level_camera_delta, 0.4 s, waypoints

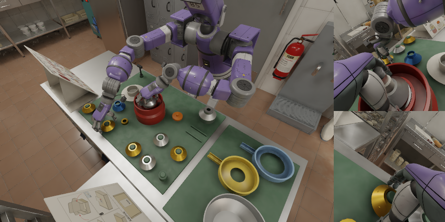R -339 693 489, -1 100 -1, -66 -1 -75, 81, tips 15 -1 124, 24 95 126, 6 94 125, -10 40 66. L -121 607 579, -16 98 13, 91 9 41, 72, tips 14 1 125, 24 -86 126, 6 -86 125, -10 -40 63. Base. Camera 1585, -3 77 64, 100 4 0

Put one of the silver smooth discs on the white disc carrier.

R500500500500500500489t500505500i500496500m500495500r500500499 L500501500500500500507t500504500i500497500m500496500r500500501 B500500500
